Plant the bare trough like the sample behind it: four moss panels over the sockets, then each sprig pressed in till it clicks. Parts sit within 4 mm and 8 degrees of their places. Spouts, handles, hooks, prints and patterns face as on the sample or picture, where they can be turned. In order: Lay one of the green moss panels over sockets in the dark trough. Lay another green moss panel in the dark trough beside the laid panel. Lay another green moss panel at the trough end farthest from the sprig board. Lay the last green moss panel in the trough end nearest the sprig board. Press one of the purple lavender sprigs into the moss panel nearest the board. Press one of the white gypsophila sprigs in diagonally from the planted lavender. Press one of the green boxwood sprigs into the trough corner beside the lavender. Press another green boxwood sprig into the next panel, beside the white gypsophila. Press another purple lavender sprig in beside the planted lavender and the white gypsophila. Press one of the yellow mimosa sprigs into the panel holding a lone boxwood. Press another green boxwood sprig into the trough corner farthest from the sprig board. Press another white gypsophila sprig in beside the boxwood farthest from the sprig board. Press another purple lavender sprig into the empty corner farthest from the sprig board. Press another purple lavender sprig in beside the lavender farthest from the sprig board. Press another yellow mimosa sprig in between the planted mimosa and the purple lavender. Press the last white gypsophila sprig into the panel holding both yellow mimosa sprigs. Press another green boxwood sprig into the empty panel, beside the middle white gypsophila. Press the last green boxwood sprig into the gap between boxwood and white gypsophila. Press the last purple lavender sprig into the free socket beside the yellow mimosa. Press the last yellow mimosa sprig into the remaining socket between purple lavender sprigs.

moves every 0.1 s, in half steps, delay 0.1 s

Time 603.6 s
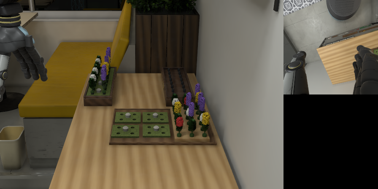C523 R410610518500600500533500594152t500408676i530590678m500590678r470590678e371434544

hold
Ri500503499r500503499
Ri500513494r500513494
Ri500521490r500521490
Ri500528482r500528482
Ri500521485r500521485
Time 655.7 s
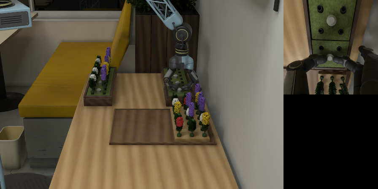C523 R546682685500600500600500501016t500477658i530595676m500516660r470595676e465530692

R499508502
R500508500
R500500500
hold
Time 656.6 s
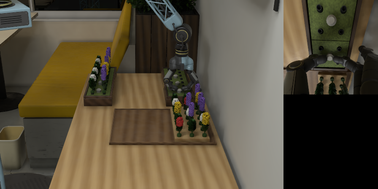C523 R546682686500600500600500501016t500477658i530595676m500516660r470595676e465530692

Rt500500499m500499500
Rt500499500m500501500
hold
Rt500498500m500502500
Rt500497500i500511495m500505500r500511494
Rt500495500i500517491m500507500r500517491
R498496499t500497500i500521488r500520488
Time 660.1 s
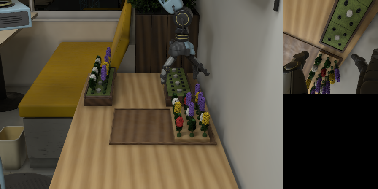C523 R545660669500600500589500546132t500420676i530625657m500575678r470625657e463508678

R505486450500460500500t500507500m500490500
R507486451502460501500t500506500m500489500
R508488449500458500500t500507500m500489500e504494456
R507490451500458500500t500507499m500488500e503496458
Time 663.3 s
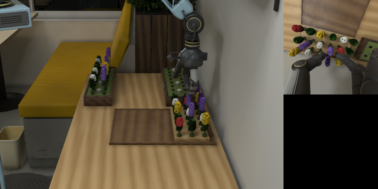C523 R550658626499600500480500598031t500472676i530624658m500526678r470623658e465511635

R500526500
R499520502t500501500m500499500
R497512501t500504500m500496500
R500508500
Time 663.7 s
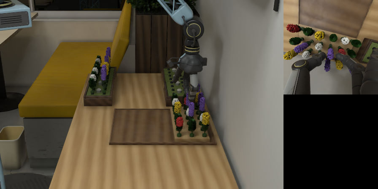C523 R550662626499600500480500598029t500473676i530624658m500525678r470623658e466514635

R500502500t500504500m500496500
Rt500504500m500496500
Rt500499500m500500501
R500498500t500502499i500500499m500495498r500500499
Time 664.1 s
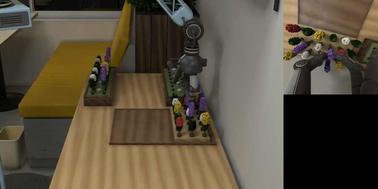C523 R550663626499600500480500598023t500476676i530624658m500523678r470623658e466514635

R500486500t500506498i500497503m500490496r500497502
R500470500t500509497i500493506m500486495r500493506
R500440500t500509497i500491507r500493506
R499418502t500509497i500491507r500494505e480442507
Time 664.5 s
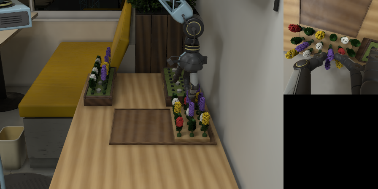C523 R550657626500600500480500598019t500477675i530617663m500520677r470615665e465510635

R501404503i500492506m500488496r500494504e476434509
R498408508i500493505e475438511
R500428525i500496503r500497502e480452519
R502452549e489468531
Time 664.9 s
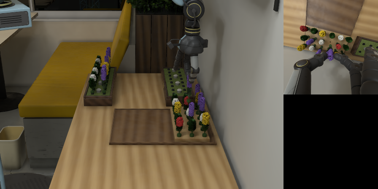C523 R550639628500600500480500598017t500478675i530609670m500519677r470605672e460497637

R504476583e497484546
R506490602e501492558
R505500613e502498565
R504504615
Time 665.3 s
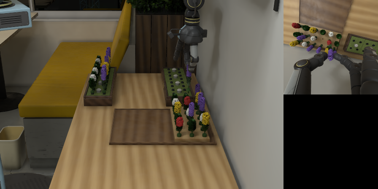C523 R551636644500600500480500598017t500479675i530608670m500519677r470605672e460495645

R504508615
R505510613
R506514607
R505516597501498498500
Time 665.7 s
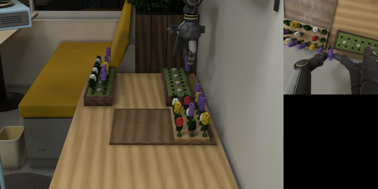C523 R552638669499600500480500598017t500479675i530608670m500519677r470605672e461498661

R503516571
R501514542
R501508519
hold
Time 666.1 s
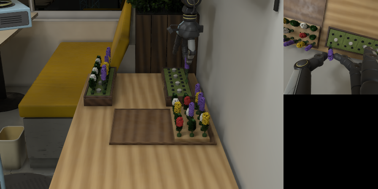C523 R552641680500600500479500598017t500479675i530608670m500519677r470605672e462500666

R500500500
hold
hold
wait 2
R498510499
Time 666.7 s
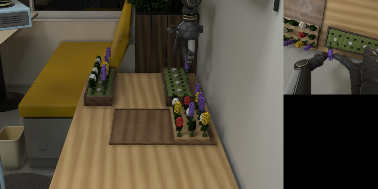C523 R552641680500600500479500598017t500479675i530608670m500519677r470605672e462500666

R497524498
R497538498
R498540499
R500536500
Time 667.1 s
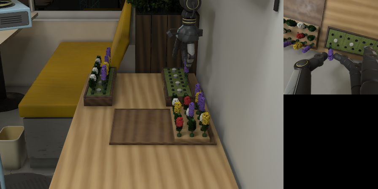C523 R552646680500600500479500598017t500479675i530608670m500519677r470605672e463503666

R500526500
R500522500
R500518500
R500516500
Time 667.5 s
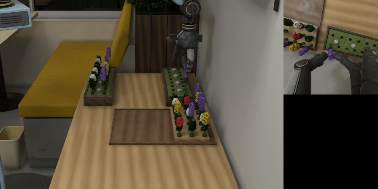C523 R552652680500600500479500598017t500479675i530608670m500519677r470605672e465508666

R500514500
R500514500
R500514500
R500514500
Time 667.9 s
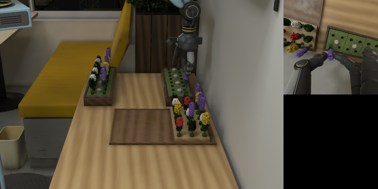C523 R552655680500600500479500598017t500479675i530608670m500519677r470605672e465510666

R498514499
hold
hold
R497502501
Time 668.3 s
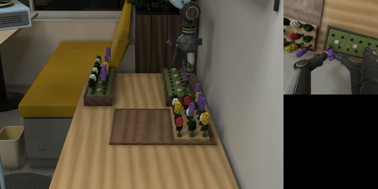C523 R552656679500600500479500598019t500478675i530608670m500520677r470605672e466510666

R497494501
R497494501
hold
hold
Rt500505498m500493498r500501499
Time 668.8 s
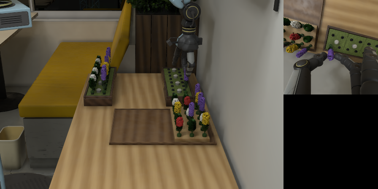C523 R552655679500600500479500598020t500477675i530608670m500520677r470605672e465510666

R498498499t500501500m500499500r500501500
Rt500499500m500501500
Rr500502499
R499488502t500499500m500501500
R498476499t500499500r500499501
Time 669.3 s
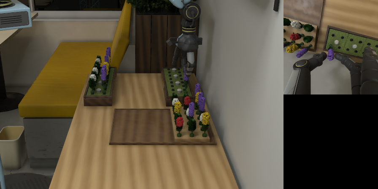C523 R552655679500600500479500598024t500475676i530608670m500522678r470606672e465509666

R496464491500496500500t500498499m500502499r500499500
R491462479499492502500t500499499m500501499
R487474458500482500500t500496500i500507495m500505500r500508494
R478494441502474501500t500494501i500511491m500506501r500516489e493476459
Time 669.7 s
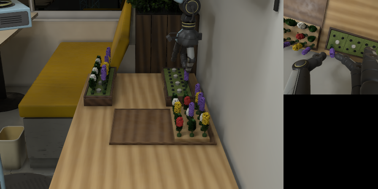C523 R551648677500600500475500597026t500474675i530608670m500523677r470601675e464505665

R473510427502466501500r500516489e496484447
R471518421500464500500i500509493r500518486
R470526419500464500500t500498500i500508493m500502500r500510492
R470528419500464500500i500508493r500508493
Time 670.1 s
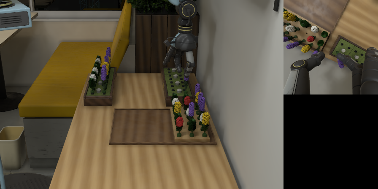C523 R546651662500600500454500589036t500469676i530616664m500529678r470618662e463501655

R470534419500462500500i500508493m500501500
R471538421500464500500i500508492r500502498
R474544428500468500500r500503497
R477548436500472500500i500504496r500504496
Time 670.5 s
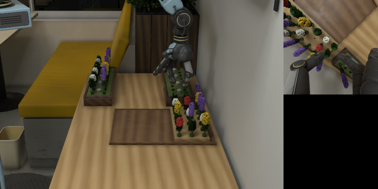C523 R539659644500600500431500572038t500468676i530622660m500530678r470622660e462503638

R483542458500480500500i500503497
R491530476500490500500i500503497r500504496
R497516494r500505496
Ri500503497
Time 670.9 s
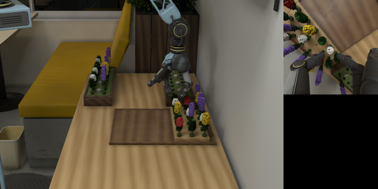C523 R537665638500600500424500565038t500468676i530621661m500530678r470622660e463506633

Ri500503497r500503497
Ri500503497
Ri500503497
R500500500i500503497
Ri500506495
Ri500507494
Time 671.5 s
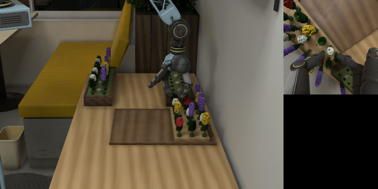C523 R537666638500600500424500566038t500468676i530618663m500530678r470625657e463507633

hold
R502506501
R503518499
R503530499
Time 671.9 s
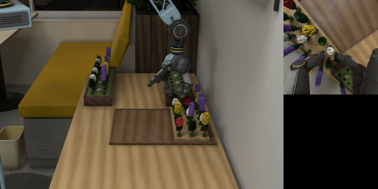C523 R537666638500600500425500566038t500468676i530625657m500530678r470625657e464508633

R500538500
R499536502
R500528500
R500516500t500504500m500497500
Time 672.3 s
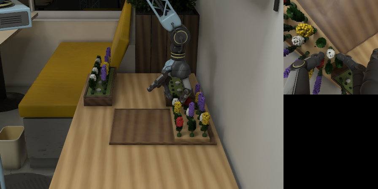C523 R538673638500600500425500566038t500468676i530625657m500530678r470625657e465513633

R498510499t500505500m500496500
Rt500505500m500496500
Rt500505500m500496500
Rt500501500m500500501
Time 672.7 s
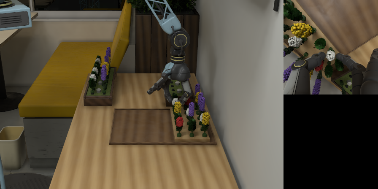C523 R538675638500600500425500566031t500472676i530625657m500527678r470625657e466515633

Rt500503499i500499501m500494499r500498502
R500492500t500506498i500495504m500488496r500493506
R500480500t500509497i500491508m500484495
R500454500m500486495r500492506
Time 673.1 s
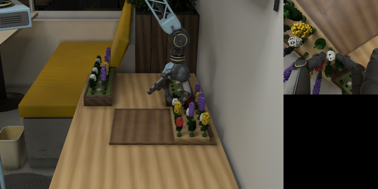C523 R538674638500600500425500566028t500473676i530622660m500525678r470622660e465513633

R500426500t500510497i500492506m500486496r500492506
R500412504500502500500t500510497i500492506r500492506
R500416512500506500500i500492506r500492505
R500434525500516500500i500492505r500492505e484450528
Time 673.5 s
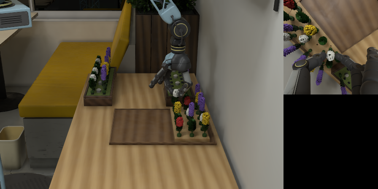C523 R538660638501600500425500566025t500475675i530612667m500523677r470612667e461501633

R501454539499526502500i500495503r500492505e491466543
R501472551499534502500i500498501r500492505e498480552
R501486556499538502500i500496502r500492505e500488553
R501490556500540500500m500488496r500492504e502492554
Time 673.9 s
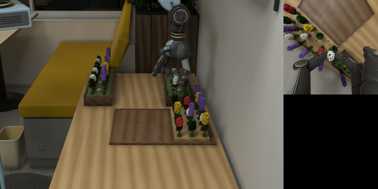C523 R538652645500600500436500577023t500476675i530606671m500522677r470604672e460496640

R499496555500540500500e501496556
R500498557500540500500t500509498i500496502m500487496e501498556
R500502557500540500500i500496502r500497501e502502557
R500502557500540500500
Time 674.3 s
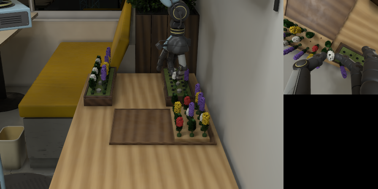C523 R538651658500600500463500593023t500476675i530601673m500522677r470596676e460495654

R501506556500538500500i500496502
R501504556500538500500
R501506556500538500500
R500504557500540500500
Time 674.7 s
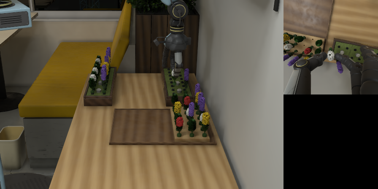C523 R538651668500600500486500599023t500477676i530598675m500522678r470594676e460496662

R500506557500540500500
R500506557500540500500
R501508556500538500500
R501510556500538500500
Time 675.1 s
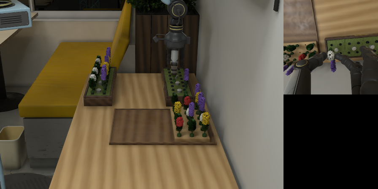C523 R538653681500600500518500598023t500477676i530597676m500522678r470594676e459498675

R500512553500536500500
R500512544500530500500
R500510528500520500500
R498508515500512500500
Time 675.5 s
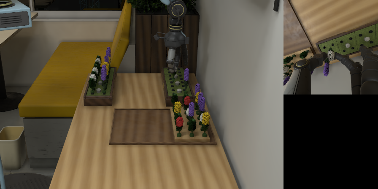C523 R538655690500600500540500592023t500477676i530597676m500522678r470594676e459501683

R500504504
hold
hold
hold
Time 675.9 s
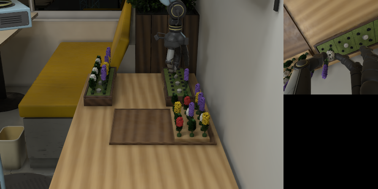C523 R538656692500600500543500590022t500477676i530597676m500522678r470594676e459502684

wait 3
R500514500498500499500
R502528501
R502538501498500499500
R502536501
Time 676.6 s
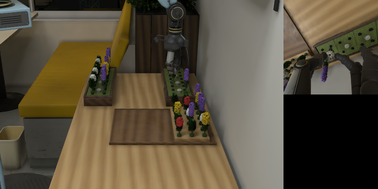C523 R538659692500600499543500590022t500477676i530597676m500522678r470594676e460504684

R498532499
R500524500
R500518500
R500516500
